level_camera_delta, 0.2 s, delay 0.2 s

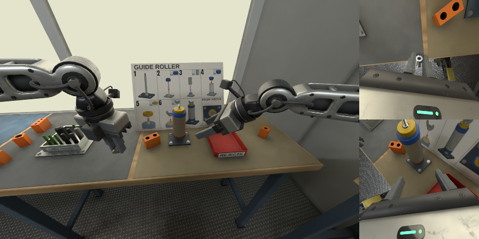R 87 255 326, -61 71 35, 50 0 86, 80. L -182 266 247, 2 100 7, 97 0 -25, 17. Base. Head 0 34. Camera 1158, 0 56 83, 100 0 0

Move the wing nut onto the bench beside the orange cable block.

R430506538500500500500 L578536510492464501483 B500500500 E500501
